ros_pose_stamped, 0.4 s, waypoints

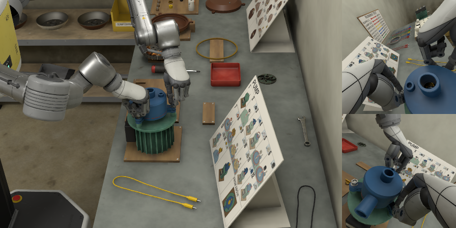R 558 -112 173, 0 12 -99, 100 0 0, 0, tips 17 38 133, 18 61 134, 7 47 75, -11 44 67. L 667 -48 174, -10 -6 -99, -50 86 0, 0, tips 17 -38 133, 17 -62 134, 7 -47 76, -11 -43 67. Base. Camera 798 -1569 1246, -7 80 -59, 100 6 -4
right_pose: {position: {x: 0.5582, y: -0.1119, z: 0.1733}, orientation: {x: -0.705, y: -0.707, z: -0.043, w: 0.042}}
right_gripper: {position: 0.0000}
right_thumb: {thumb_x: 0.0165, thumb_y: 0.0379, thumb_z: 0.1332}
right_index: {index_x: 0.0185, index_y: 0.0606, index_z: 0.1339}
right_middle: {middle_x: 0.0072, middle_y: 0.0470, middle_z: 0.0751}
right_ring: {ring_x: -0.0107, ring_y: 0.0440, ring_z: 0.0669}
left_pose: {position: {x: 0.6669, y: -0.0480, z: 0.1738}, orientation: {x: 0.261, y: -0.964, z: 0.014, w: 0.058}}
left_gripper: {position: 0.0000}
left_thumb: {thumb_x: 0.0166, thumb_y: -0.0385, thumb_z: 0.1334}
left_index: {index_x: 0.0172, index_y: -0.0616, index_z: 0.1342}
left_middle: {middle_x: 0.0069, middle_y: -0.0470, middle_z: 0.0763}
left_ring: {ring_x: -0.0107, ring_y: -0.0434, ring_z: 0.0675}
base: {forward: 0.0000, left: 0.0000, turn_left: 0.000}

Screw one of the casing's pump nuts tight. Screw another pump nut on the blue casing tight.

right_pose: {position: {x: 0.5575, y: -0.1105, z: 0.1736}, orientation: {x: -0.867, y: -0.494, z: -0.054, w: 0.032}}
right_thumb: {thumb_x: 0.0186, thumb_y: 0.0592, thumb_z: 0.1252}
right_index: {index_x: 0.0214, index_y: 0.0411, index_z: 0.1263}
right_middle: {middle_x: 0.0072, middle_y: 0.0472, middle_z: 0.0708}
right_ring: {ring_x: -0.0107, ring_y: 0.0448, ring_z: 0.0625}
left_pose: {position: {x: 0.6669, y: -0.0486, z: 0.1743}, orientation: {x: -0.003, y: -0.998, z: -0.003, w: 0.061}}
left_thumb: {thumb_x: 0.0185, thumb_y: -0.0571, thumb_z: 0.1267}
left_index: {index_x: 0.0207, index_y: -0.0452, index_z: 0.1283}
left_middle: {middle_x: 0.0070, middle_y: -0.0471, middle_z: 0.0718}
left_ring: {ring_x: -0.0108, ring_y: -0.0445, ring_z: 0.0629}
base: {forward: -0.0001, left: -0.0007, turn_left: 0.000}
